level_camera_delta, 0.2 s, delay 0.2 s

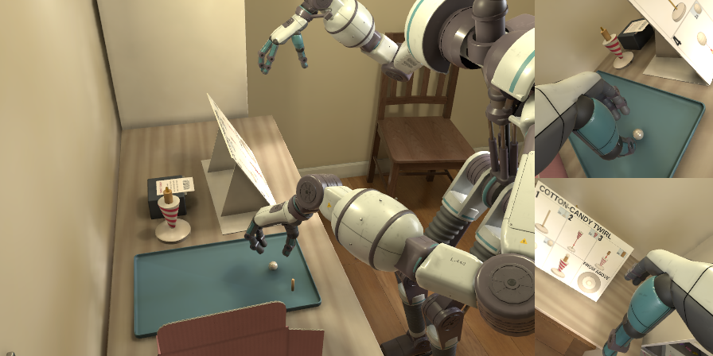R 57 654 1612, 0 100 0, -96 0 -29, 119, tips 21 -14 152, 30 130 154, 6 130 155. L 14 892 966, 0 100 0, 95 0 -31, 46, tips 21 -25 153, 34 -91 154, 9 -92 155. Base. Camera 1759, 0 57 82, 100 0 0

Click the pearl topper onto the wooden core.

R500500500t500500500i500500500 L498548506500500500501t500501500i500500500m500501500 B500500500
